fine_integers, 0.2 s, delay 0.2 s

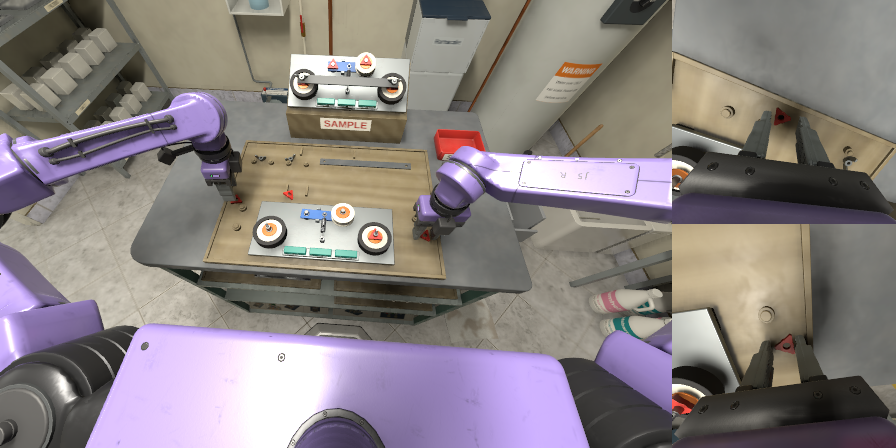R 392 -192 27, -1 0 -100, 5 -100 0, 33. L 466 299 55, -3 13 -99, 98 21 0, 36. Base. Head 4 61. Camera 116 5 545, 48 3 -88, 7 -100 0
39183,-19175,2724,-31405,-722,83,3289,46611,29934,5471,-19050,-23635,-1298,3611,0,0,0,709,10658

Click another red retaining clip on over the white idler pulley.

39201,-19171,2408,-31397,-717,51,3289,46596,29939,5471,-19050,-23636,-1297,3611,0,-1,0,711,10652
